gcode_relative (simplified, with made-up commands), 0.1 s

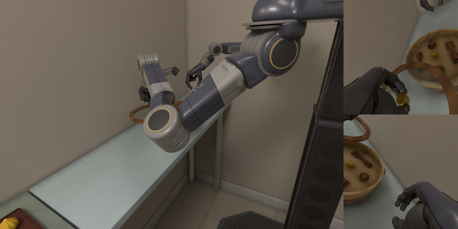R 495 -257 153, 0 0 -100, 92 39 0, 19, tips 15 30 124, 24 64 125, 6 63 125, -10 40 66, -21 39 60. L 524 104 147, 0 0 -100, -70 71 0, 18, tips 15 -27 124, 23 -59 125, 5 -61 125, -10 -42 56, -22 -42 51. Base. Camera 30 731 448, 50 -78 -39, -85 -52 -5

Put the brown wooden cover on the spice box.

T1 G91 G1 X0.0 Y0.0 Z0.0 A0.0 B0.0 C0.0 S19.2
T2 G91 G1 X-4.8 Y-22.6 Z3.4 A0.3 B0.0 C-1.6 S3.2
